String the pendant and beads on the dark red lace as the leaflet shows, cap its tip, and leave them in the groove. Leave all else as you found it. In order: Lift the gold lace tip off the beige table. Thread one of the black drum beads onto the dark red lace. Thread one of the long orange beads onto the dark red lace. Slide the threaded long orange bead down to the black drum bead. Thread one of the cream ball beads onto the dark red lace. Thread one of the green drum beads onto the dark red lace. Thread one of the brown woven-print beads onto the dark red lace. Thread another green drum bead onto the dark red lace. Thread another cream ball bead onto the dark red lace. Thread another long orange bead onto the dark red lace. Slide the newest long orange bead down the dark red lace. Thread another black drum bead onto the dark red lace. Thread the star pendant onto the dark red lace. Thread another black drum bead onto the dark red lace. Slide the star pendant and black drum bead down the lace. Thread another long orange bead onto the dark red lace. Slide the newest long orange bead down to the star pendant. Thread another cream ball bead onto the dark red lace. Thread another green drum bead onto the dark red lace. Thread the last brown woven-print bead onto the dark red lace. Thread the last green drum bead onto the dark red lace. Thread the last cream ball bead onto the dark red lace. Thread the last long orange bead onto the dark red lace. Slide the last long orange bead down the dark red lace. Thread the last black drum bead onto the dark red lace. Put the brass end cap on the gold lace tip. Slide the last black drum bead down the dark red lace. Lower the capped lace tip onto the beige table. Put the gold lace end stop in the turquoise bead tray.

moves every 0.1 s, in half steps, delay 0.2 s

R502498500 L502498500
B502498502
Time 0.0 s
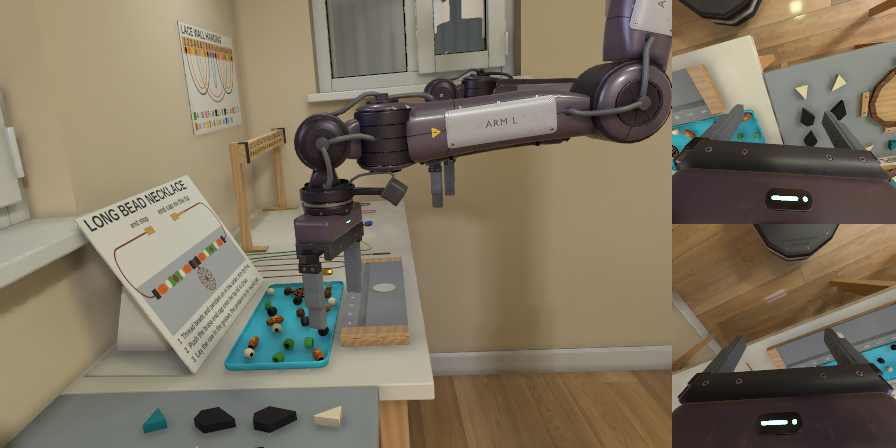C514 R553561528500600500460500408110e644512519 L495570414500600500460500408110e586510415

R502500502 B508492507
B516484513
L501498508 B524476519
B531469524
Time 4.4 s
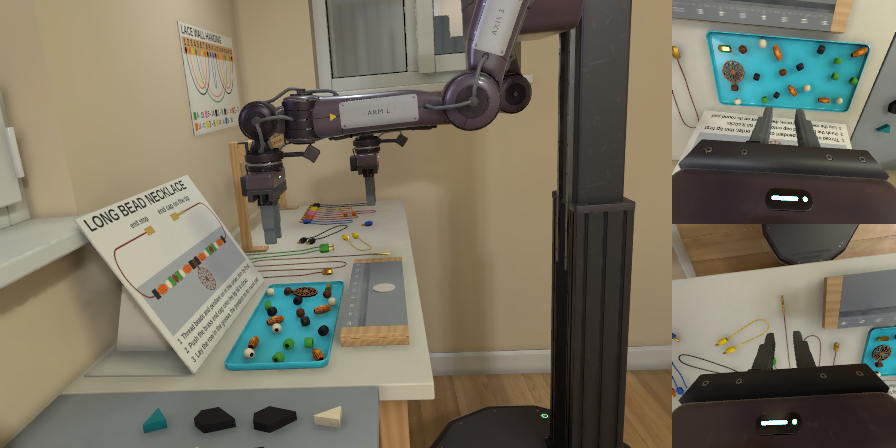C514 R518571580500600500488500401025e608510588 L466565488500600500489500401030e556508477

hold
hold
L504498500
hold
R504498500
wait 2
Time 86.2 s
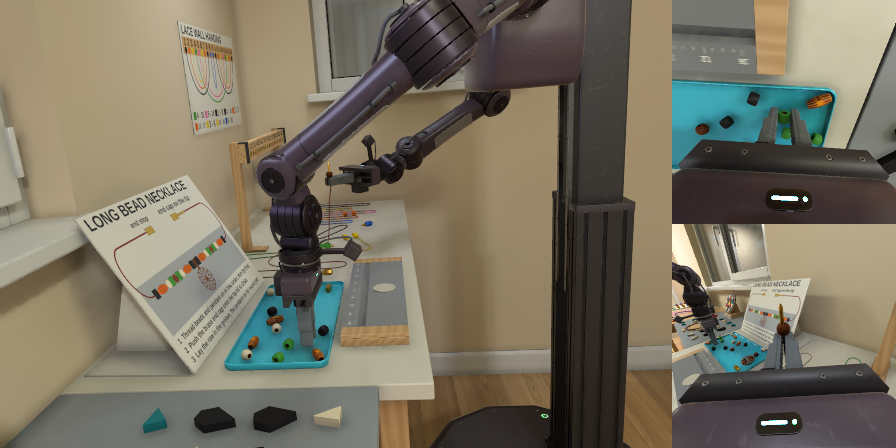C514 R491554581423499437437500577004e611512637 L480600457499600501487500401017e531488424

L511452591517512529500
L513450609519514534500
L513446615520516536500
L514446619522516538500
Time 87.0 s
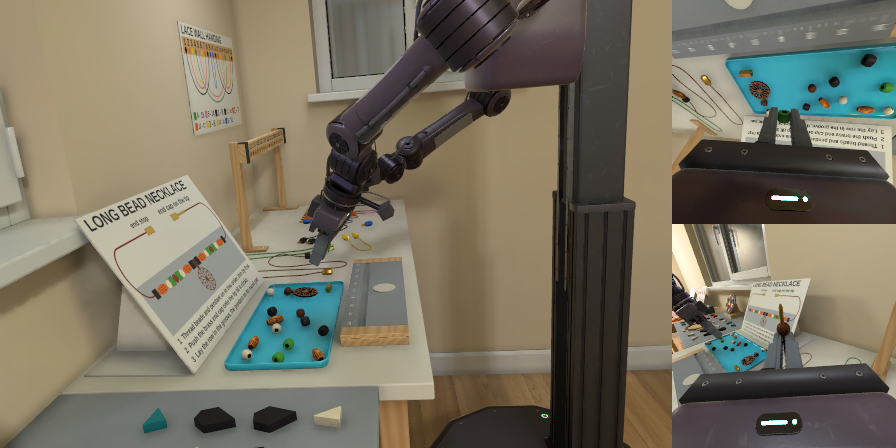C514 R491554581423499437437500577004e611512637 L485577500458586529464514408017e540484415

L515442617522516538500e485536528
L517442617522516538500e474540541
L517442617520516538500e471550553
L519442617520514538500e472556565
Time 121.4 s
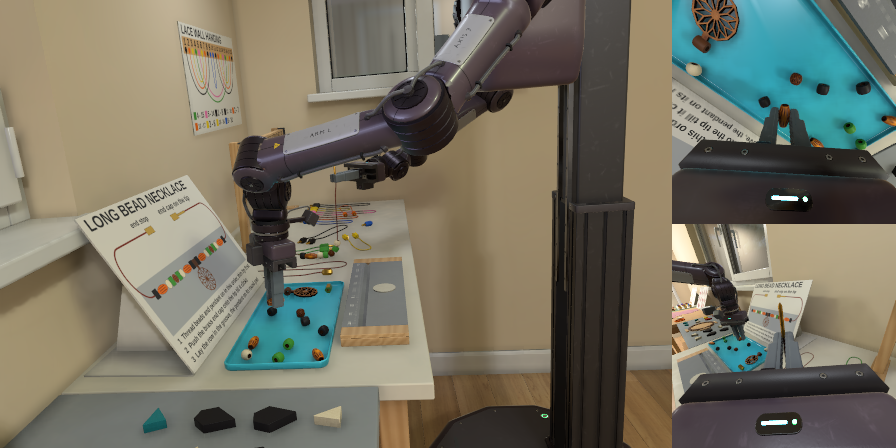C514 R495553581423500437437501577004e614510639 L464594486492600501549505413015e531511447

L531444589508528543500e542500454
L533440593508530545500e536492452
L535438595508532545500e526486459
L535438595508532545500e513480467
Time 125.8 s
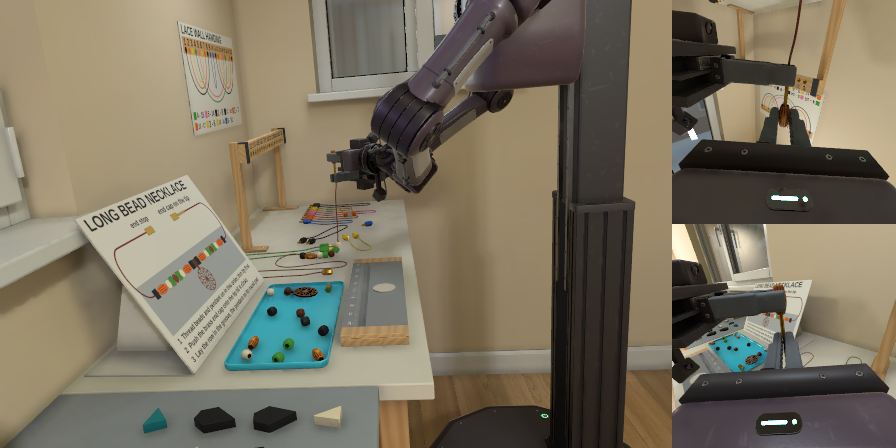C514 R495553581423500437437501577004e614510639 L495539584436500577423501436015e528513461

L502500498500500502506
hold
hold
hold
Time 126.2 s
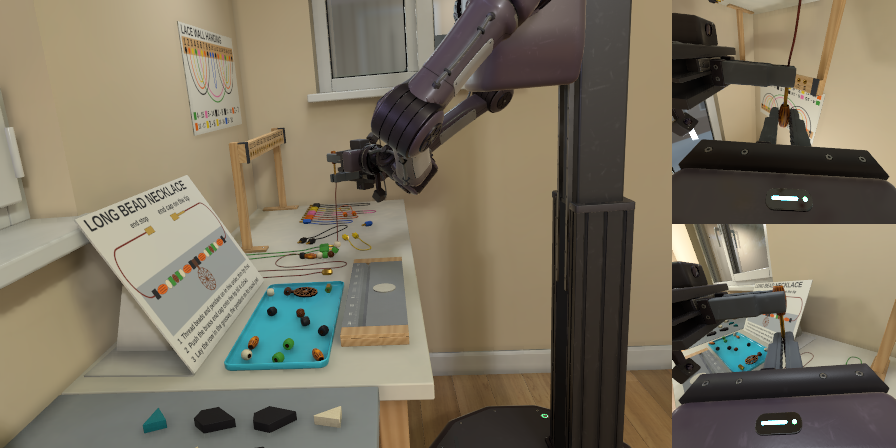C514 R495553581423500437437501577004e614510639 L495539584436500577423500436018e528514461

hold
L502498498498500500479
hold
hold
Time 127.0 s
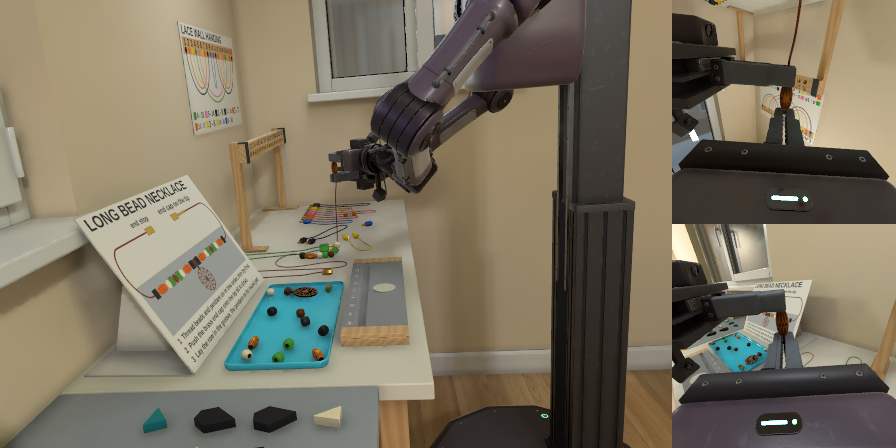C514 R495553581423500437437501577004e614510639 L495539584436501577423499436003e528513461

R502498498500500500509
hold
hold
hold
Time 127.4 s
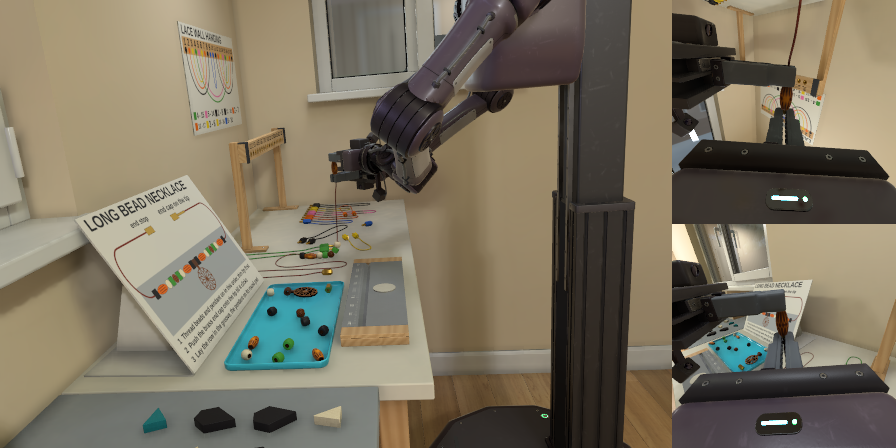C514 R495553581423500437437501577004e614510639 L495539584436501577423499436003e528513461

R502504498
R502516498504500498500
R500536500507500493500
R498556500509500487500
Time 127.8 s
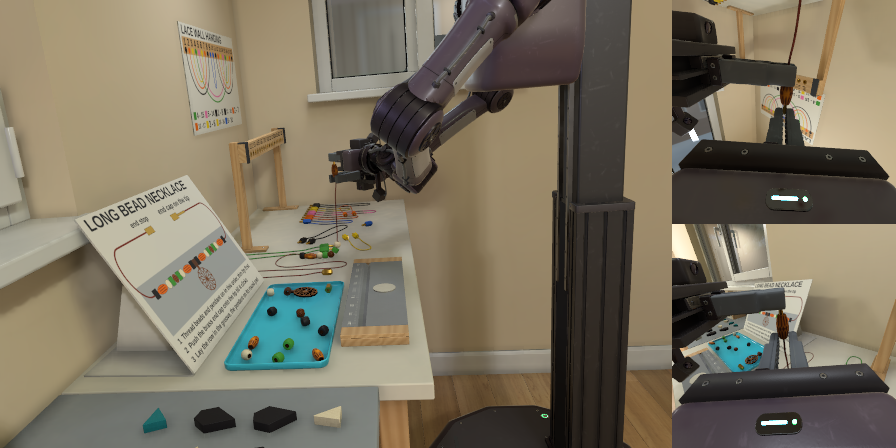C514 R495554581423500437437501577013e614510639 L495539584436500577423499436003e528513461

R496580500514500483500
R494604501518500478500
R490610501520500476500
R486606501520500478512
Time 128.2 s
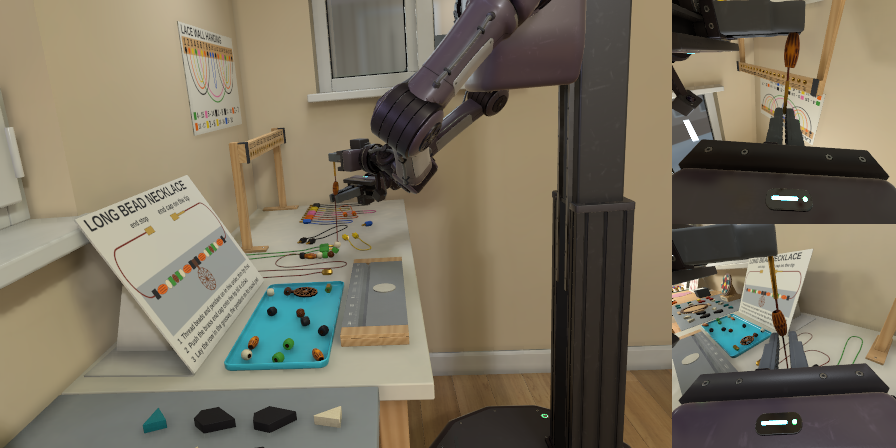C514 R494569582424514437437501577013e610512638 L495539584436501577423499436003e528513461

R503580512514500483500
R533544525509500489500e508496501
R551516533
R555502533 L504498500
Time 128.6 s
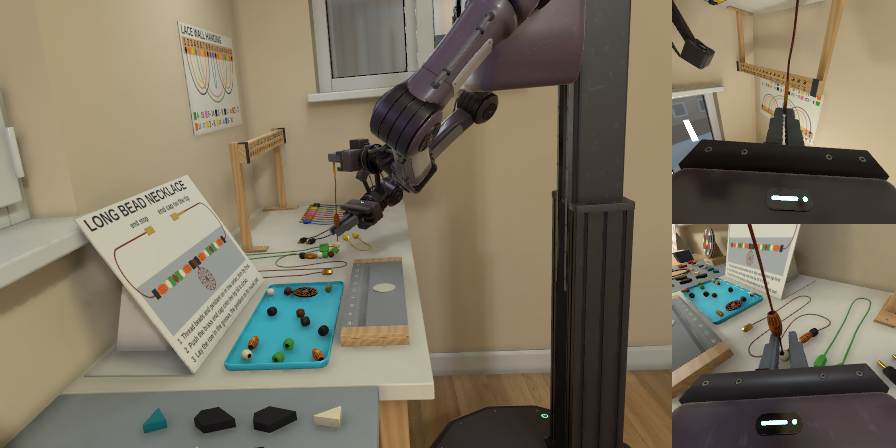C514 R493589584427532440437501577015e602517636 L495539584436501577423500436003e528513461

R545498526
R528498517
R515498509
hold
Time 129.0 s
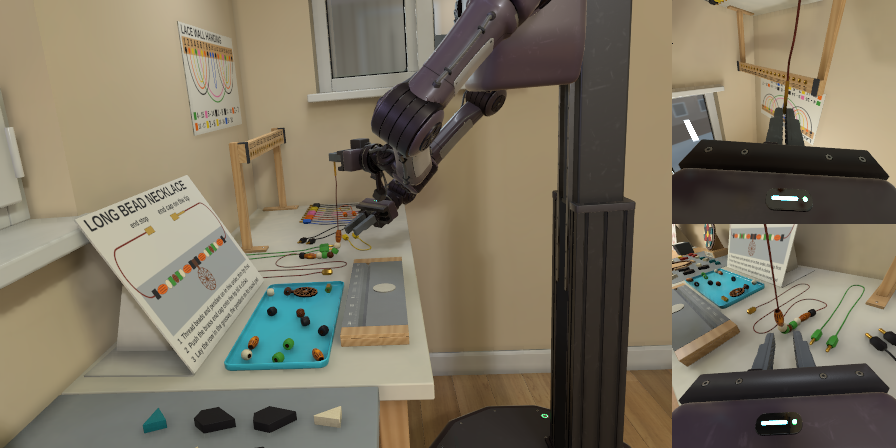C514 R504591591427534440437501577025e609512639 L495539584436500577423499436003e528513461

hold
hold
hold
hold
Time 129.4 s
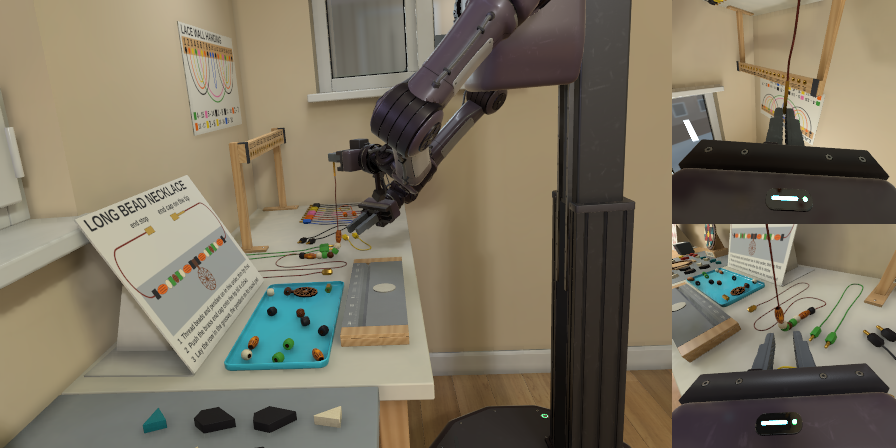C514 R505590592427534440437501577025e610511639 L495539584436500577423499436003e528513461

hold
R502488498498500502500
R502474496496500504500
R499452494493500509500
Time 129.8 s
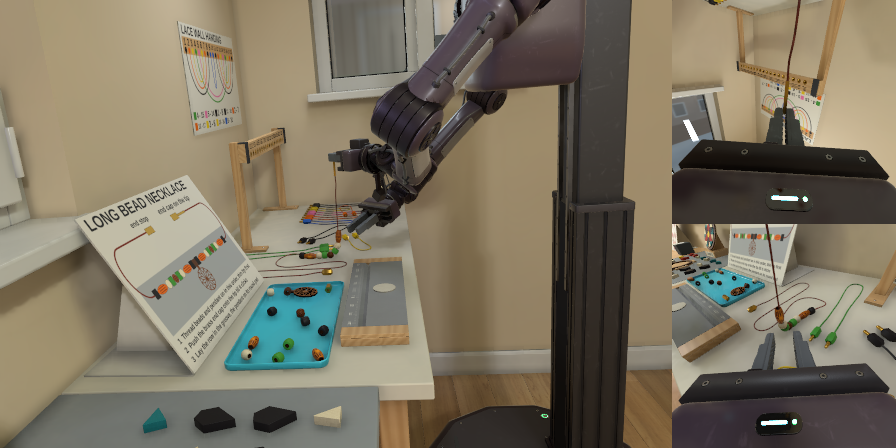C514 R504590591427533440437501577025e610511639 L495539584436500577423499436003e528513461

R499430492489500515500
R499406490484500520500
R497388488480500524500
R492386485480500524500e526486499
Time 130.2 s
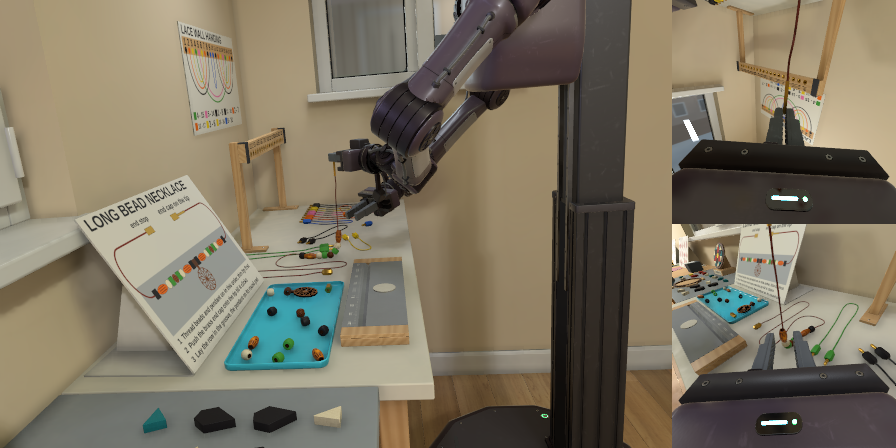C514 R504578590425523438437500577025e612508641 L495539584436500577423499436003e528513461

R488396481484500522500
R473432470489500515500
R460468464495500507500
R465488467
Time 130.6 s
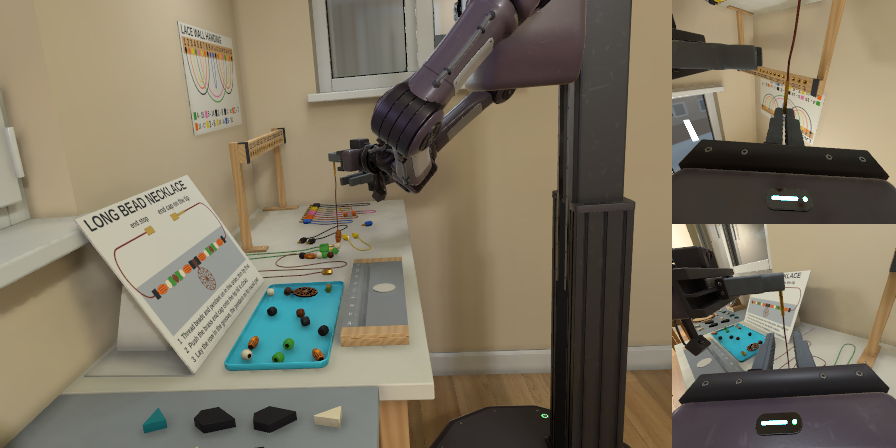C514 R502555587423502436436500577025e618504642 L495539584436500577423499436003e528513461

R480496478498500502475
R493498491
R502498496500500500500
hold
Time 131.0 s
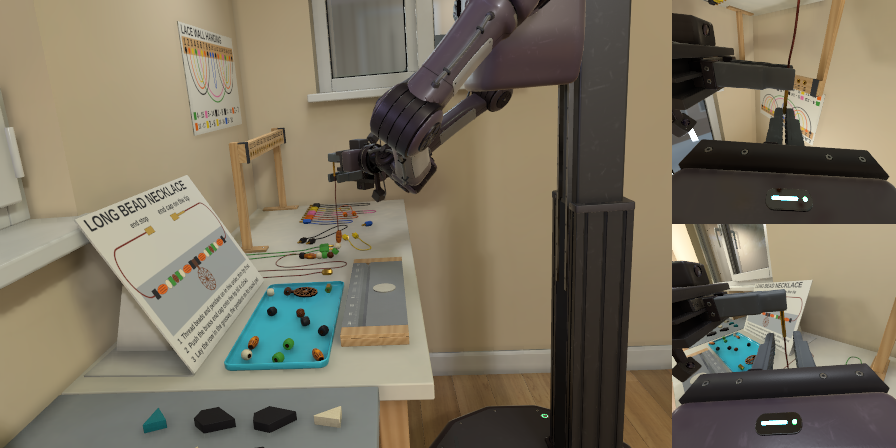C514 R495553581423499437437501577024e614509639 L495539584436501577423499436003e528513461

hold
hold
hold
hold
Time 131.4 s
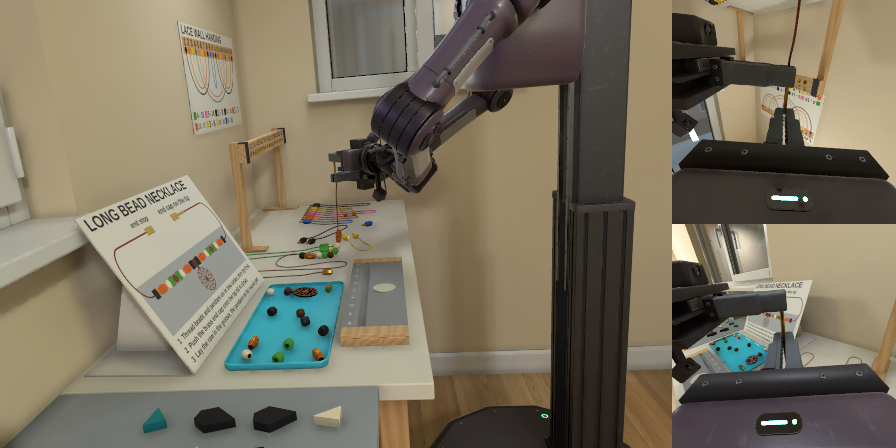C514 R495553581423499437437501577004e613509639 L495539584436501577423499436003e528513461

hold
hold
L502498498500500502510
L502498498500500502509
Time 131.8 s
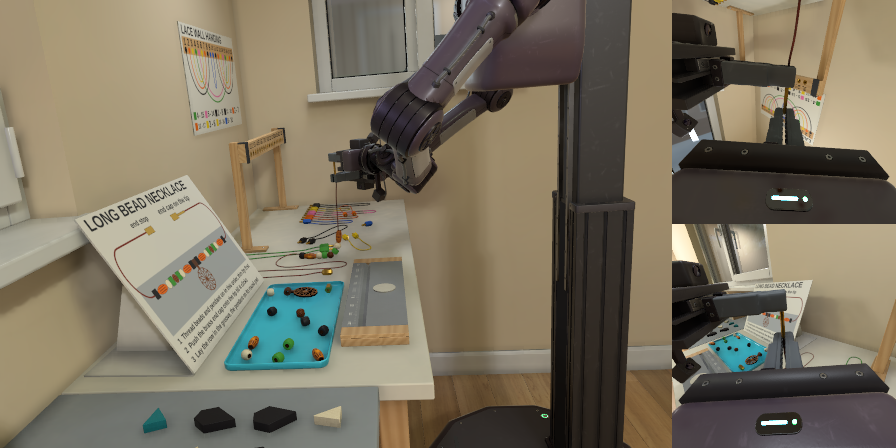C514 R495553581423499437437501577004e613509639 L495539584436500577423499436003e528513461

hold
hold
hold
hold
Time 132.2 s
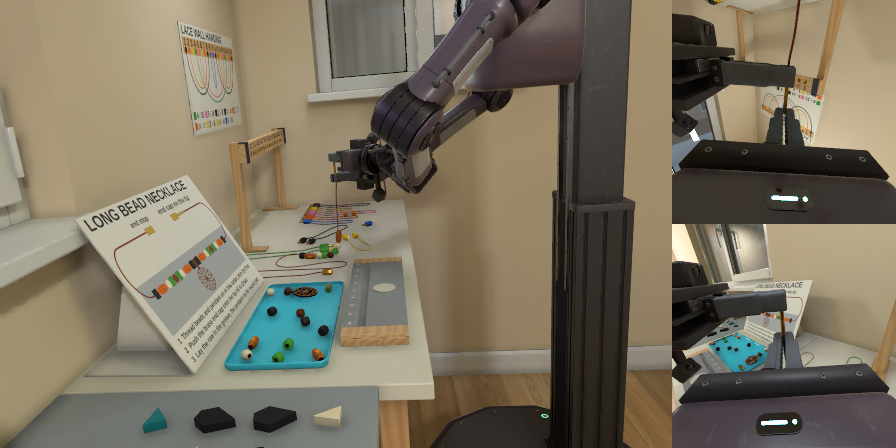C514 R495553581423499437437501577004e613509639 L495539584436500577423499436004e528513461

L503500494502500498514
L509500487502498496500
L516500476499494492500
R502498498 L520504462501488486500e510506481
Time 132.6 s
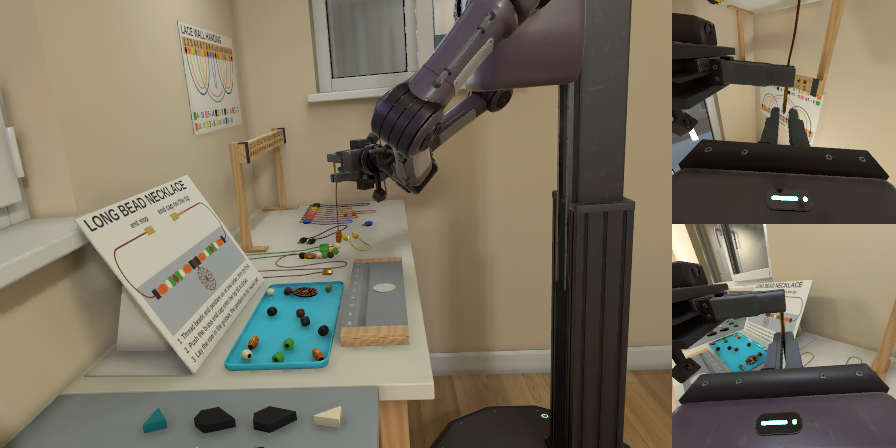C514 R495553581423499437437501577004e613509639 L495540583436500577423500436012e528513461

L515510450502484480500e514508477
L496524442501480474500e517508472
L476534436501474468500e519506472
L465542429501470464500e519502470
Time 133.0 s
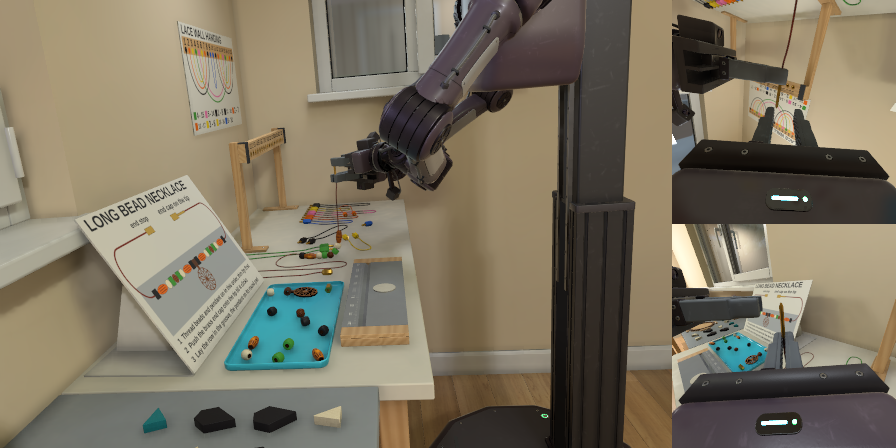C514 R495553581423499437437501577004e613509639 L498542575430509570430510429026e530515456

R502498498 L463548425500468460500e517500468
R508494497 L460550423502468460500e515496466
R514490497 L462548423502466460500e515494464
R516488494 L464548423500466458500e516492462
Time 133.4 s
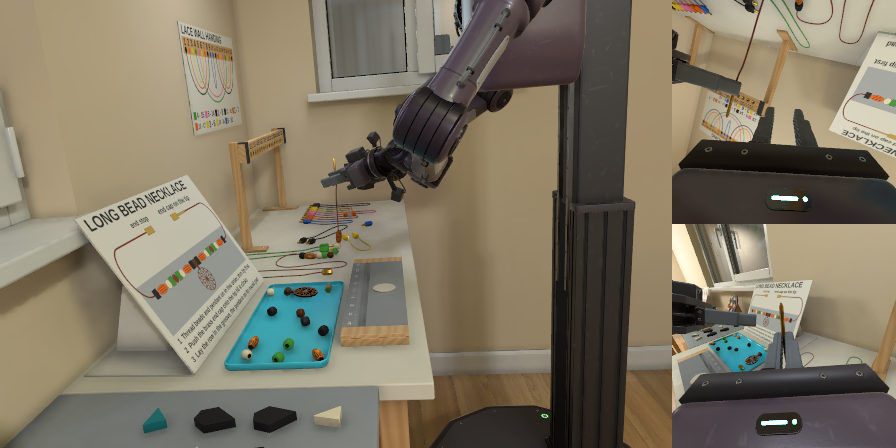C514 R495552581423499437437501577004e613509639 L490552559421531553454527415026e535515449

R512490497 L465550425500468458500e522494460
R506494497 L465548425502468458500e531502463
L467548425502468458500
R502498498 L467546425502468458500
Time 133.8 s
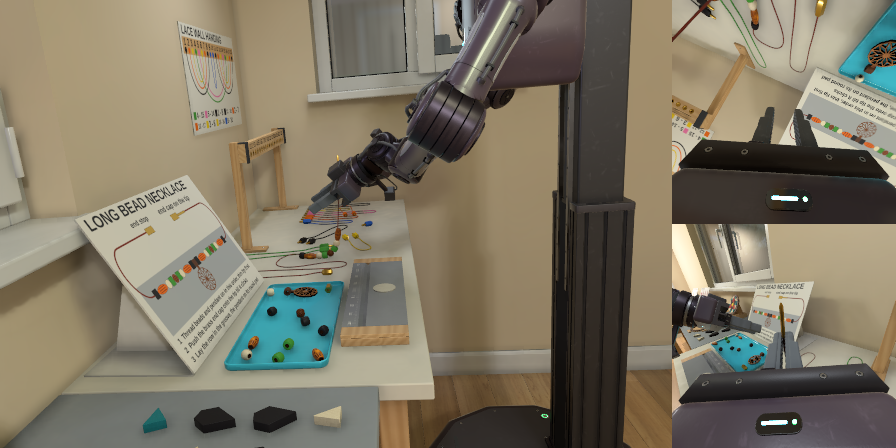C514 R497551581423500437437501577004e615507640 L481563543424556533487538408026e539514441

L469546425500468458500
L469548425500468458500
L468548423500466458500
L470546423500466458500
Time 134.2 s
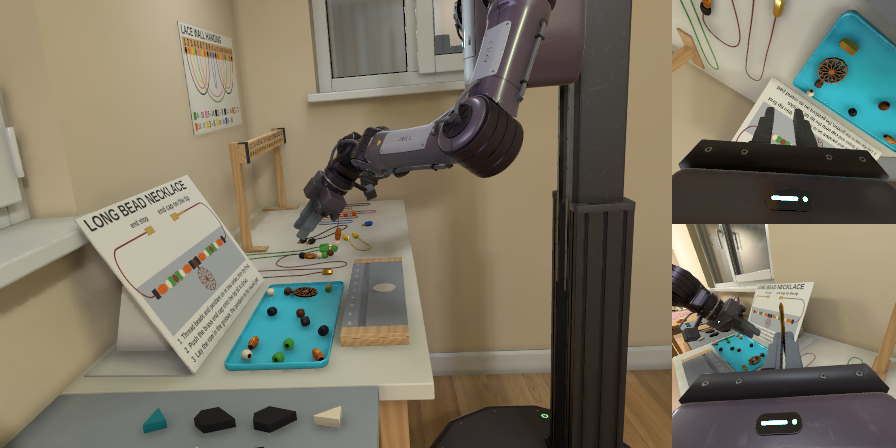C514 R497550581423500437437501577004e616507640 L473574526440578516523537410026e550520438

L471544424502468458500
L471544426502468458500
L473542430500470460500
L474534438501472466500
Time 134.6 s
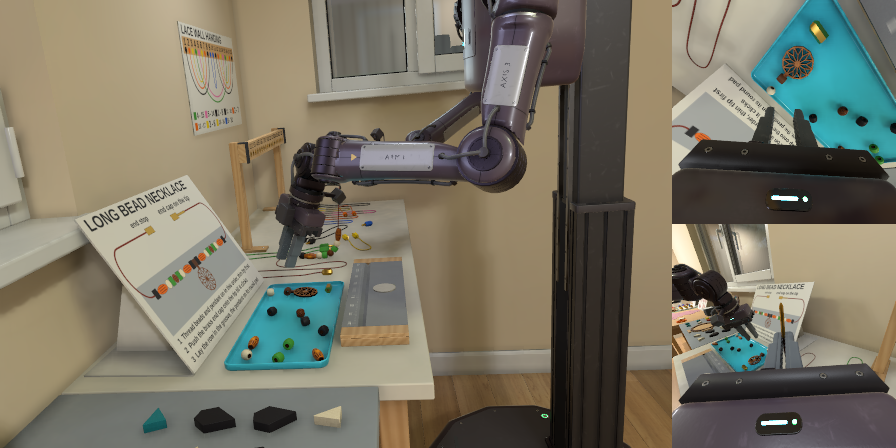C514 R497551581423500437437501577004e616507640 L466585509466594505556524421026e559531456

L479528448501476470500
L486520459500482478500e448478519
L489512471498486484500
L492508475499490488500
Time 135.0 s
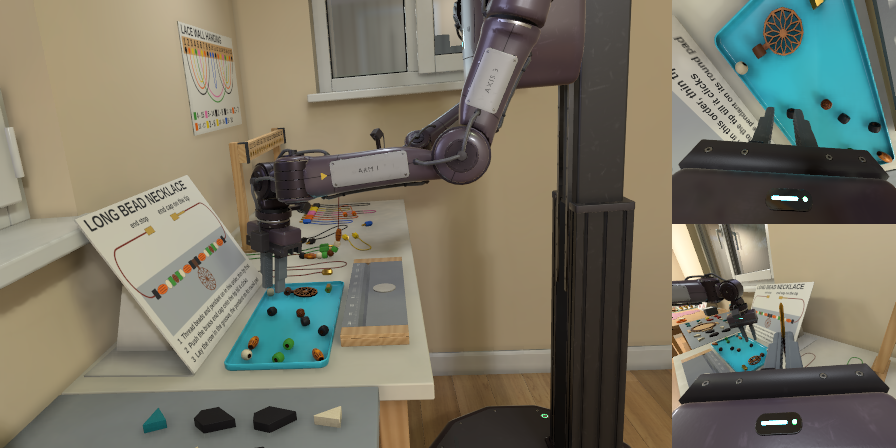C514 R497551581423500437437501577004e616507640 L461593497491600501574508434026e550530471

L494506482501492492500
L499502490500496496500
hold
hold
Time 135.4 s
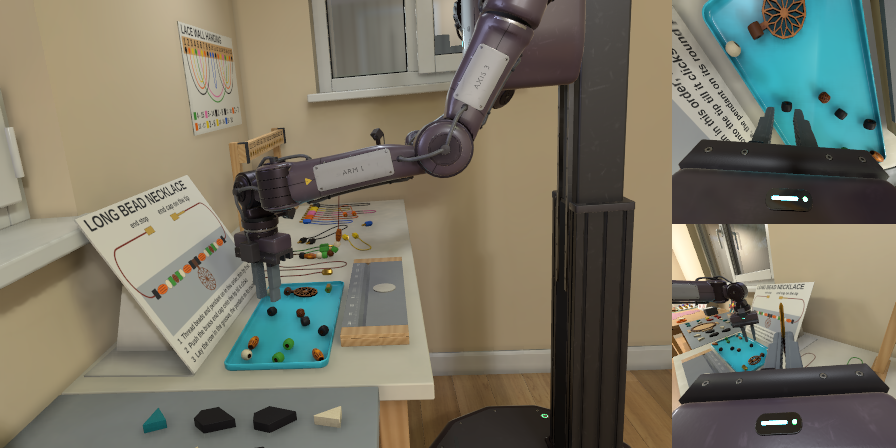C514 R497551581423499437437501577004e616507640 L460595493500600501579501439026e543527472

hold
hold
L502508498
L504518498
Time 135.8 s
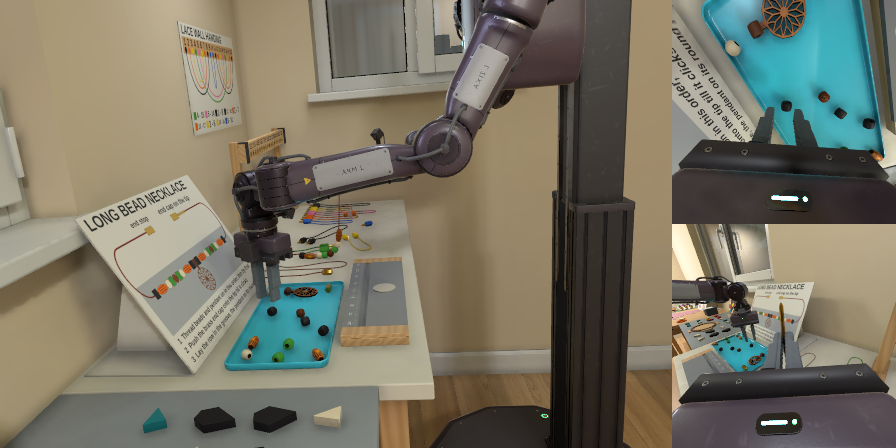C514 R497551581423499437437501577004e616507640 L460595493500600500579500439026e543526472

L504526496500498500500
L504532498
L504528498500500500500
L502520498
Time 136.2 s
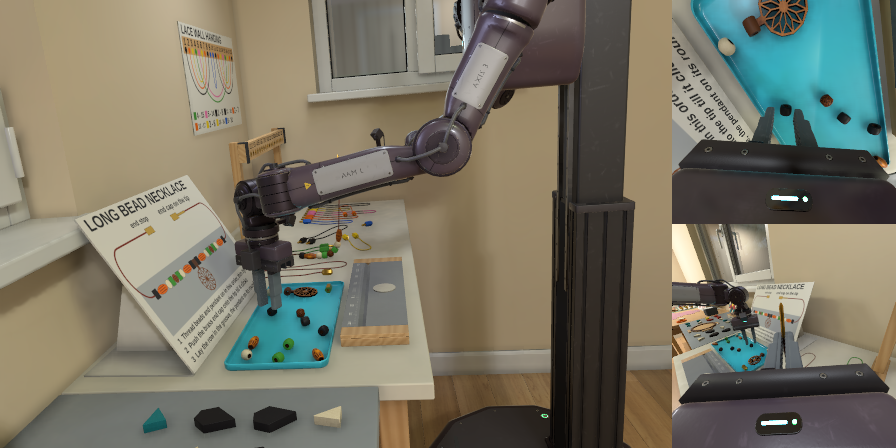C514 R497551581423500437437501577004e616507640 L460600492500600500580500440026e543526471

hold
L502500498500500500483
hold
hold
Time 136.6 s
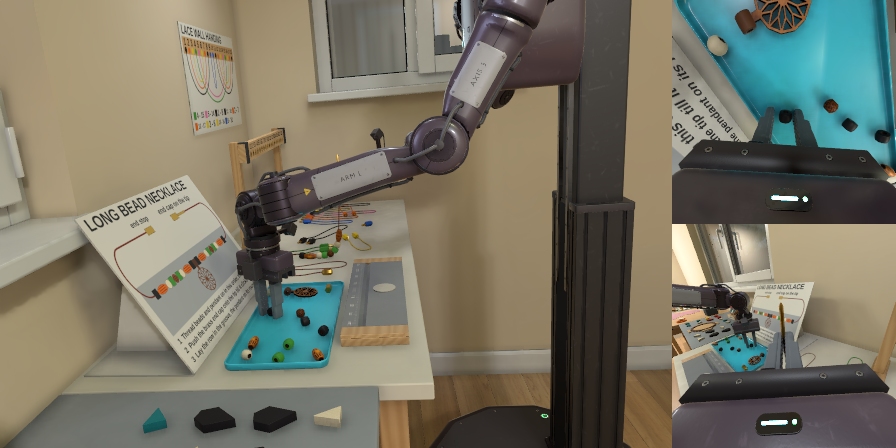C514 R497551581423499437437501577004e616507640 L460604492500600500580500440026e542526470

hold
hold
hold
L502498500
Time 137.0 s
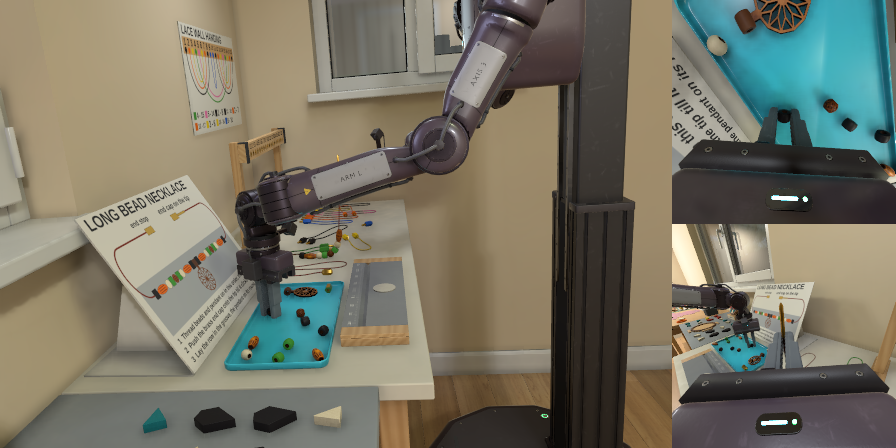C514 R497551581423499437437501577004e616507640 L460604492500600500580500440017e542525470

L502488500
L502474502500500502500
L507460509501504506500
L514450521499510512500
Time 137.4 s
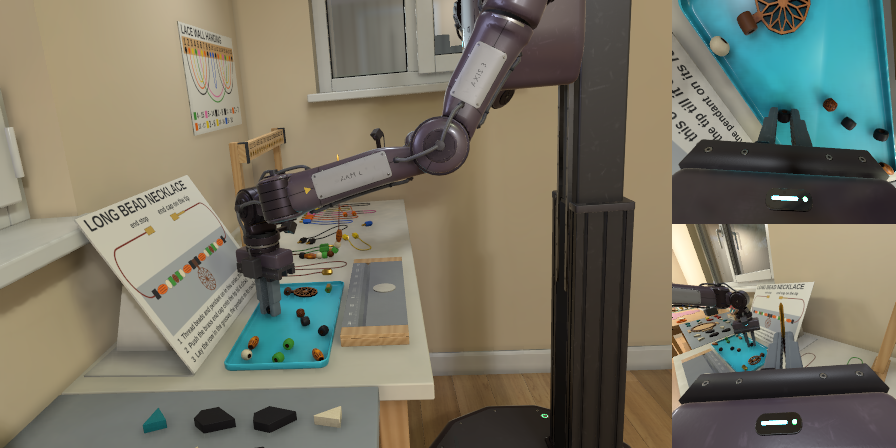C514 R497551581423499437437501577004e616507640 L460602493500600500580500439017e542526471

L520448536498518522500
L525452550499526532500
L528454562500530538500
L531450569500532540500
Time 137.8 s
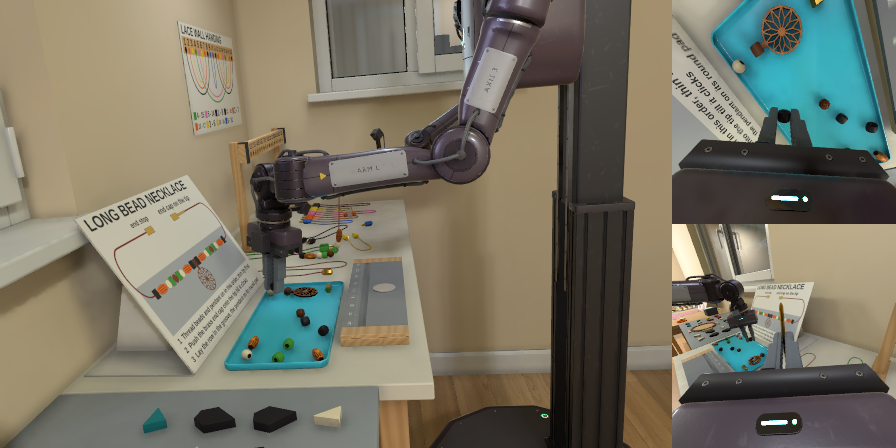C514 R497551581423499436436501577004e616507640 L463591499486599500572510432017e550530470

L533446573500534542500e515482404
L535446575500536542500
L535448573500534542500
L535448573500534542500
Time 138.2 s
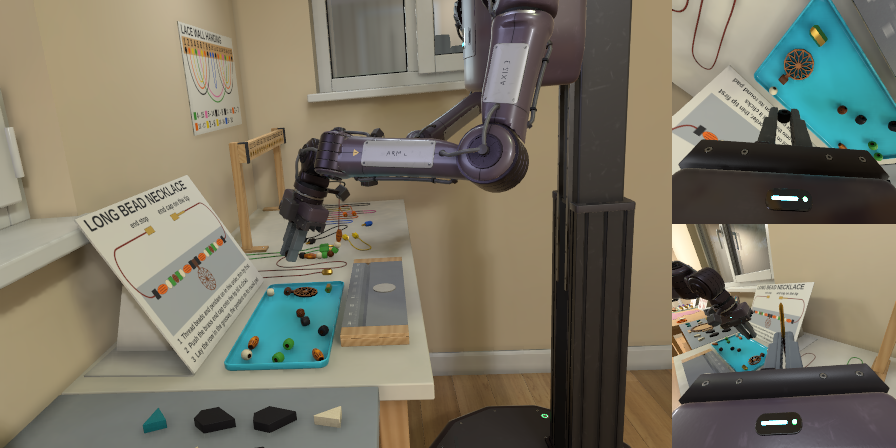C514 R497551581423499437437501577004e616507640 L470580515456590506547528416017e559530454

L537448573500534542500e453452452
L539446575500534542500e454464482
L541442574500534542500
L539442573500532544500
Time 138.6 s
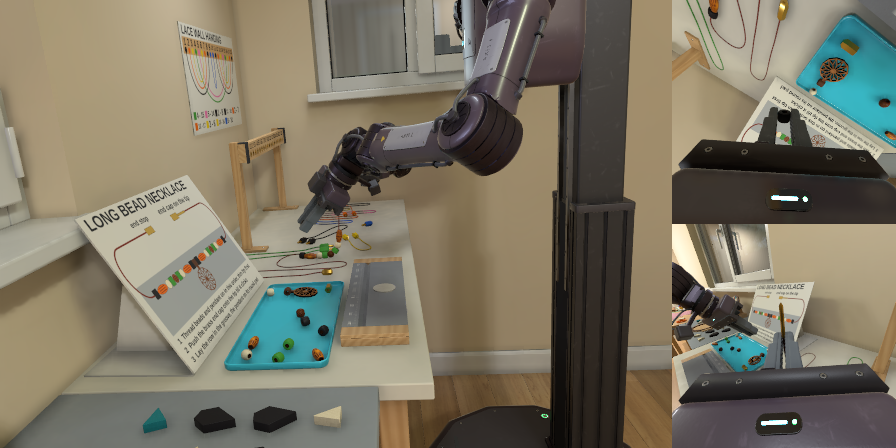C514 R497551581423500437437501577004e616507640 L478568532434572521512538408017e550519438

L541442574500532544500
L541442574498532544500
L544440576498534544500
L546440576498534544500e478504544
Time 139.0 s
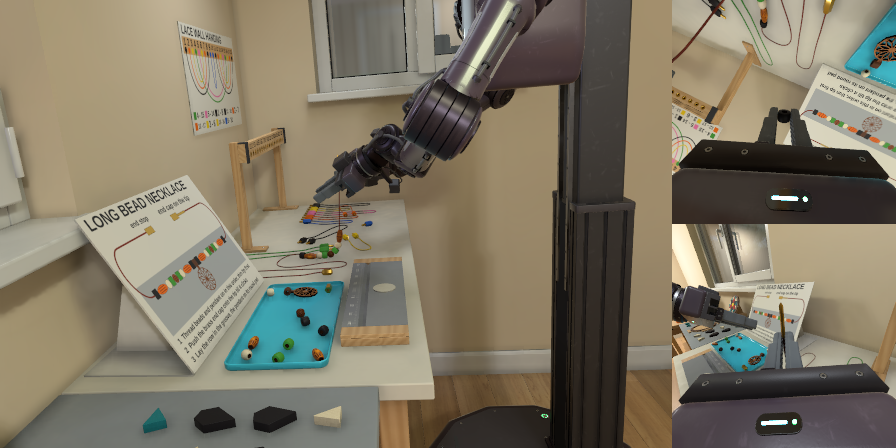C514 R497551581423500437437501577004e616507640 L487555548422548540476536410017e537513441

L546442576500532542500e478502542
L543444574500532542500e480500538
L537450571500532538500e481496532
L528458564499528534500e479490528
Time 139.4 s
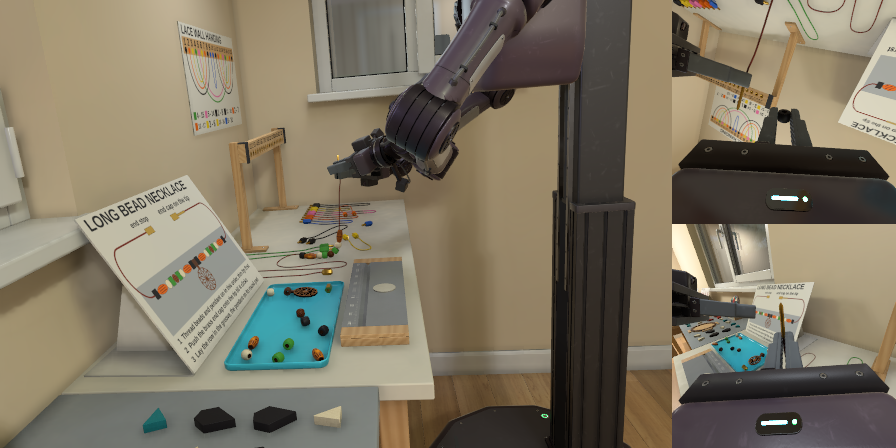C514 R497551581423499437437501577004e616507640 L496542566423522560444521420017e532514451

L509472553501522528500e478486526
L492488545500518522500e478486524
L487496531500514516500
L488500517499508510500
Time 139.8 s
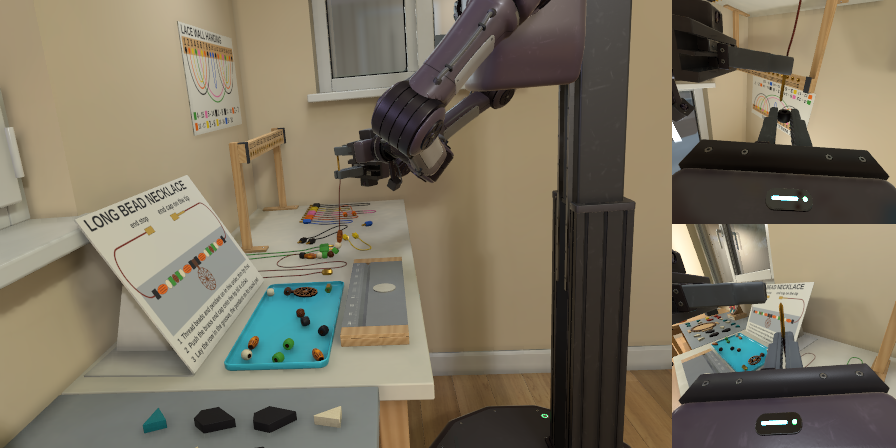C514 R497551581423499437437501577004e616507640 L500535579432504574427505432017e528513458

L495500507500504504500
hold
L502498498
hold
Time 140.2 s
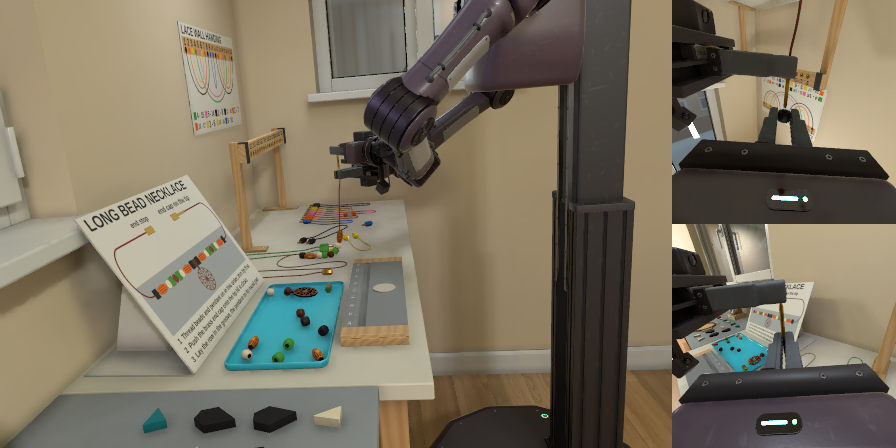C514 R497551581423499437437501577004e616507640 L498535584437500577423500437017e525511461

hold
hold
hold
hold
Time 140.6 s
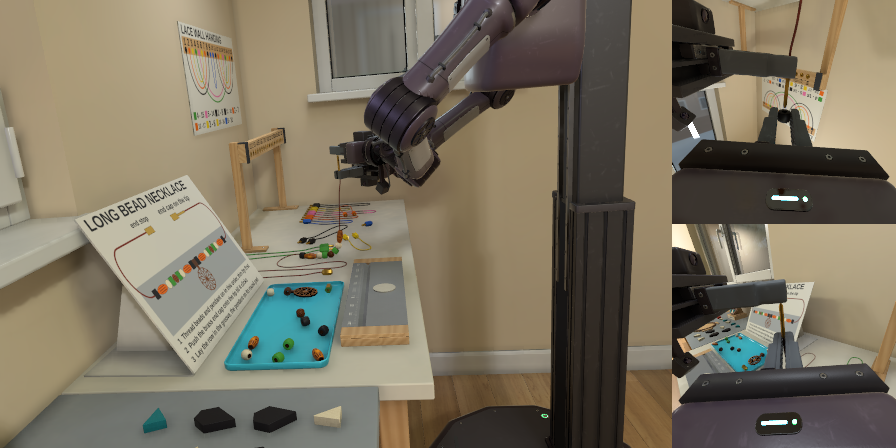C514 R497551581423499437437501577004e616507640 L498535584437500577423500437017e525511461

L502504498
L502510500
L502512500
L502514498
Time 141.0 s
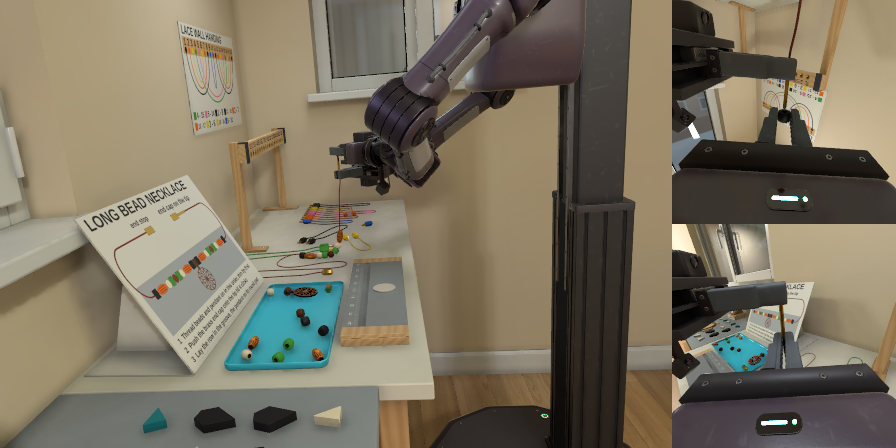C514 R497551581423499437437501577004e616507640 L497536584437500577423500437017e525511461

L502514496
L502512496
L502506498
hold
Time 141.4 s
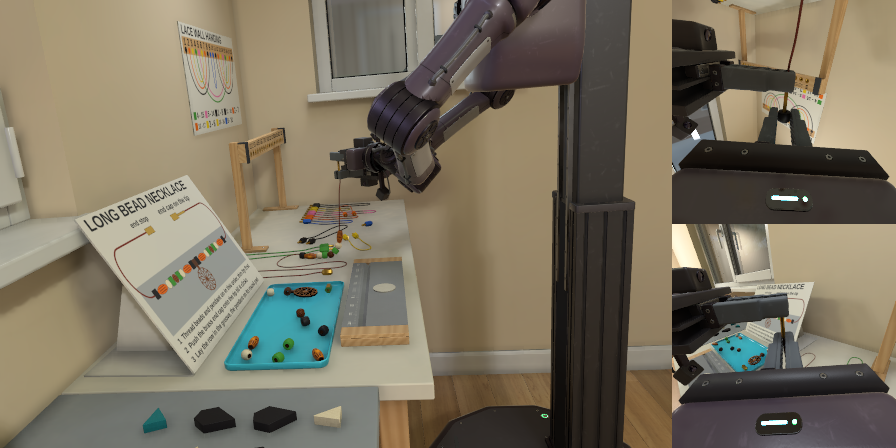C514 R497551581423499437437501577004e616507640 L497539584437500577423500437017e527512462

hold
hold
L502498498500500500510
L502498498500500500506
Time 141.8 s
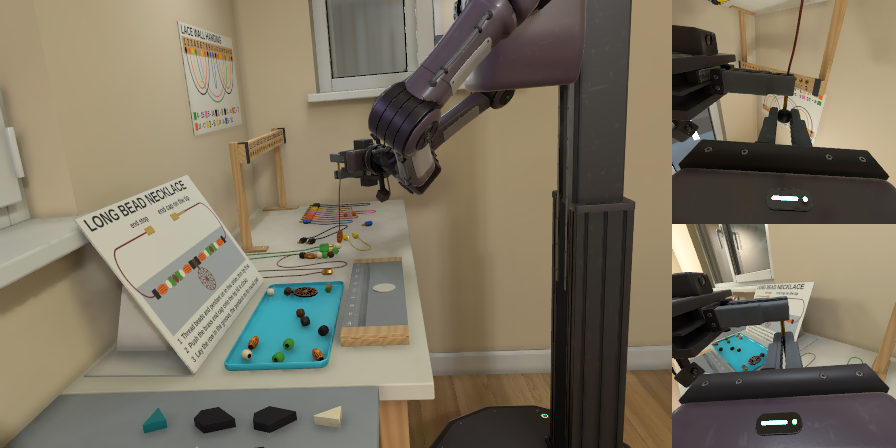C514 R497551581423499437437501577004e616507640 L497540584437500577423500437017e527513462

hold
hold
hold
hold
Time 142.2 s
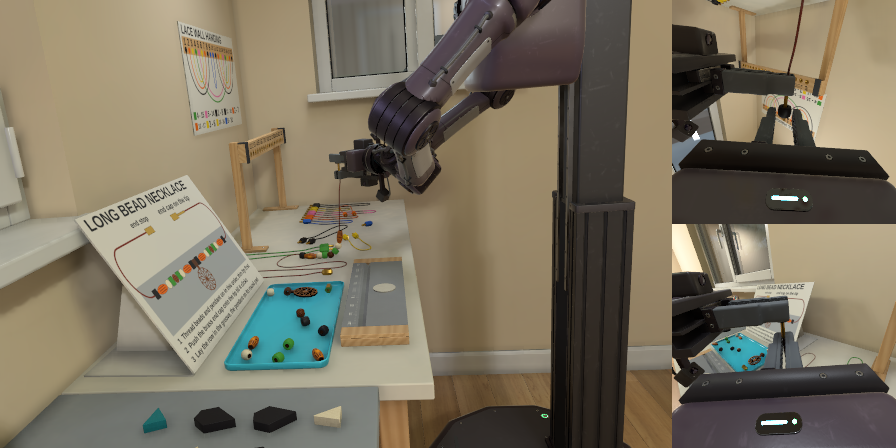C514 R497551581423499437437501577004e616507640 L497540584437500577423500437023e527513462

L502498498500500500477
hold
hold
hold
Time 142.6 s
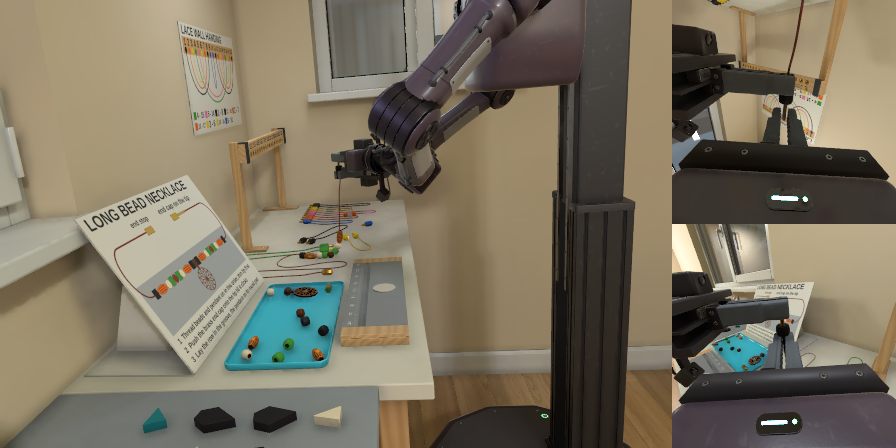C514 R497551581423499437437501577004e616507640 L497539584437500577423500437004e527513462

hold
hold
hold
R502498498500500500510
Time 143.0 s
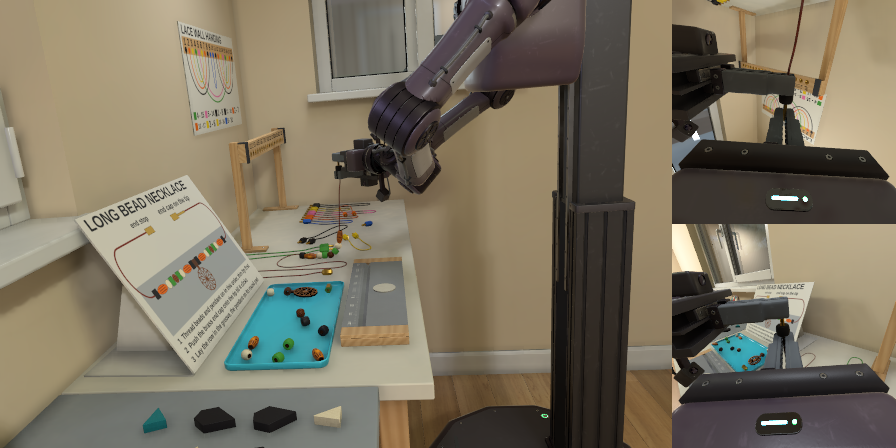C514 R497551581423500437437501577004e616507640 L497539584437500577423500437003e527513462

R502498498500500500509
hold
hold
hold
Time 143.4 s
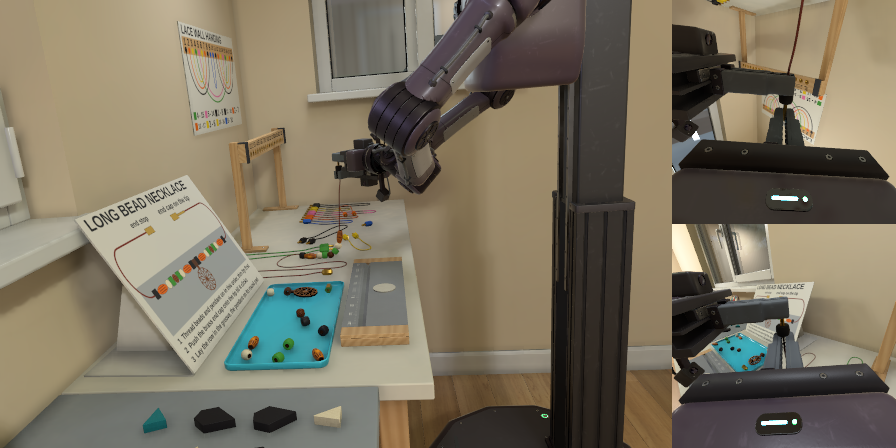C514 R497551581423500437437501577012e616507640 L497539584437500577423500437003e527513462

R502498498500500500497
hold
hold
R502504498502500500500
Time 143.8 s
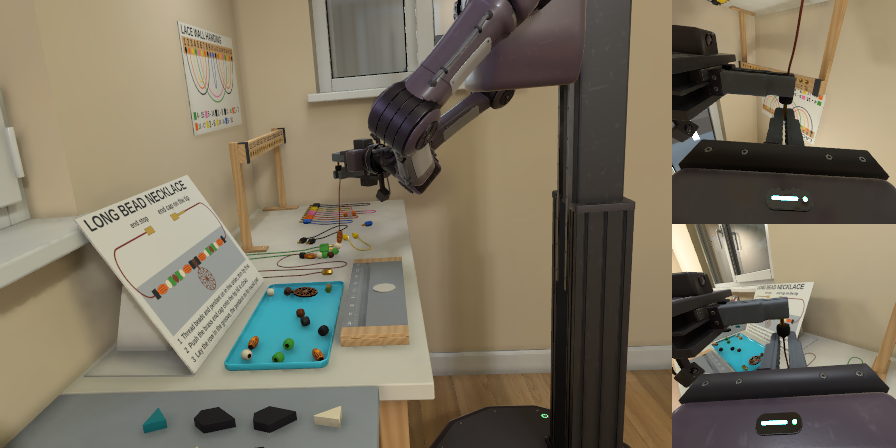C514 R497550581423500437437501577010e616507640 L497539584437500577423500437003e527513462

R502516498504500498500
R500534500506500495500
R500558500507500491503
R498584500509500487503
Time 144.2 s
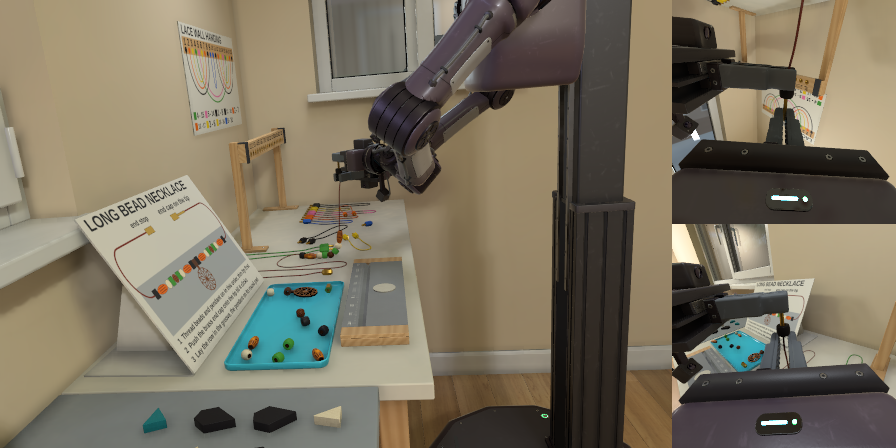C514 R497553581423502437437500577010e615508640 L497539584437500577423500437003e527513462

R492600501513500485503
R499596506513500485500
R518570516509500489500
R537538527507500493511
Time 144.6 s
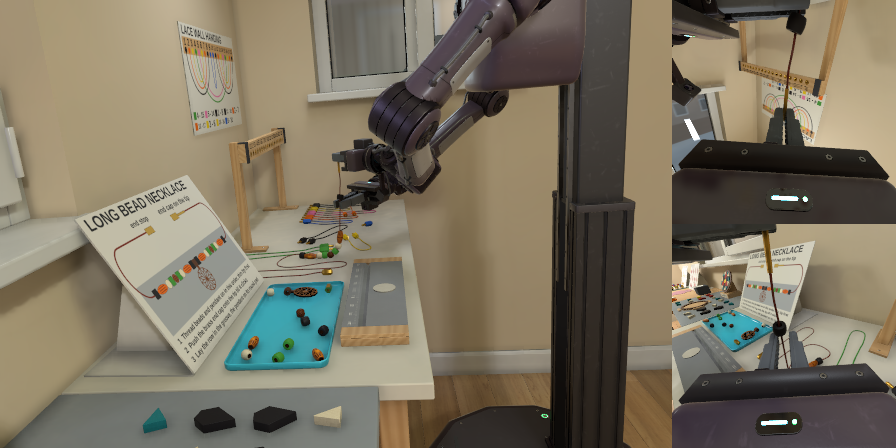C514 R496573581424514437437501577013e610512638 L497539584437500577423500437003e527513462

R552516535e527478509
R549502533
R536498523
R519496512 L502500496
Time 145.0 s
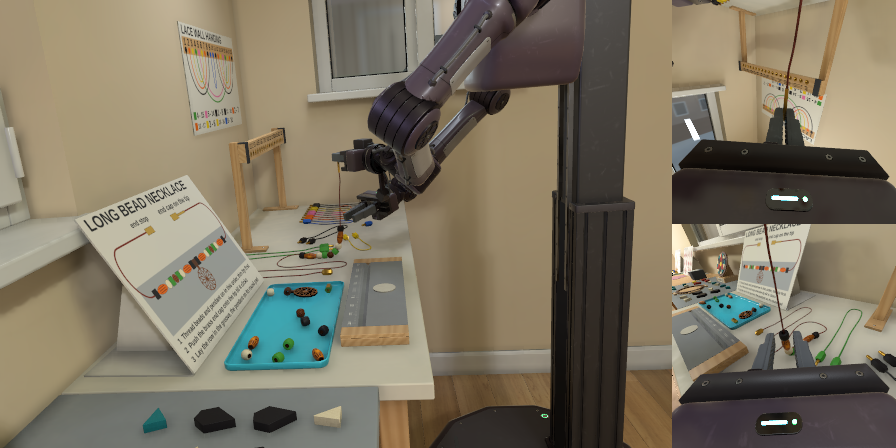C514 R504581588424520438437500577024e611511638 L497539584437500577423500437003e527513462

R508498503
hold
hold
hold
